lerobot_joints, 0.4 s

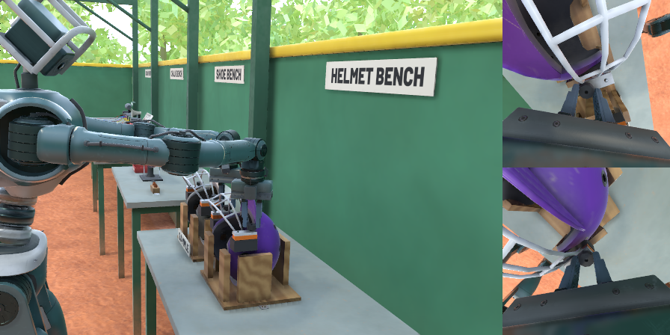R joints 85 13 -90 55 -94 86 -21, 595 -94 241, 1 -1 -100, 89 -46 2, 26. L joints 79 19 -78 60 -104 91 -86, 591 135 238, 1 -1 -100, -82 58 -1, 27. Torso joints 480. Base. Camera 149 -1361 640, 32 93 -18, 95 -32 3
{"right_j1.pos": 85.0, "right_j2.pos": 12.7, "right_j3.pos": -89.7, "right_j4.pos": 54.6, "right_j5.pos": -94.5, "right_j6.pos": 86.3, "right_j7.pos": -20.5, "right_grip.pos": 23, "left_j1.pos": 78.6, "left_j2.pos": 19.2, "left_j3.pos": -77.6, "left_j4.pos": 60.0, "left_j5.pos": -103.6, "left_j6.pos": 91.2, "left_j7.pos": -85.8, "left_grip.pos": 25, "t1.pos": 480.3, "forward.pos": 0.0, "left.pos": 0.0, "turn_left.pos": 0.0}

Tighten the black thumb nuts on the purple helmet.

{"right_j1.pos": 84.9, "right_j2.pos": 12.7, "right_j3.pos": -89.5, "right_j4.pos": 54.5, "right_j5.pos": -94.5, "right_j6.pos": 86.4, "right_j7.pos": -14.0, "right_grip.pos": 19, "left_j1.pos": 78.9, "left_j2.pos": 19.1, "left_j3.pos": -78.1, "left_j4.pos": 59.7, "left_j5.pos": -103.0, "left_j6.pos": 91.3, "left_j7.pos": -92.8, "left_grip.pos": 19, "t1.pos": 480.3, "forward.pos": 0.0, "left.pos": 0.1, "turn_left.pos": 0.0}
